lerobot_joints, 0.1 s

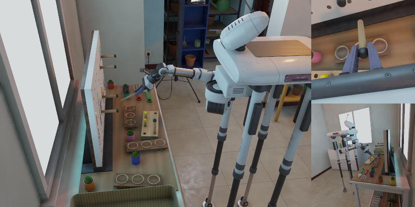R joints 112 82 -79 120 -96 58 6, 649 -334 184, 72 2 -70, 3 -100 0, 20. Torso joints 618. Base. Camera 679 1201 1116, -8 -83 -55, -100 9 0
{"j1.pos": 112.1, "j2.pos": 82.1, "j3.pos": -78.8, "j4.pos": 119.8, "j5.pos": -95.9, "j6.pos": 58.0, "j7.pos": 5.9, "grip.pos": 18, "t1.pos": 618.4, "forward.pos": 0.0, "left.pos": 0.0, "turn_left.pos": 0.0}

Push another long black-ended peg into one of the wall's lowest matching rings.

{"j1.pos": 111.0, "j2.pos": 74.2, "j3.pos": -82.3, "j4.pos": 115.5, "j5.pos": -102.0, "j6.pos": 48.5, "j7.pos": 0.6, "grip.pos": 1, "t1.pos": 618.4, "forward.pos": 0.3, "left.pos": 0.0, "turn_left.pos": 0.0}
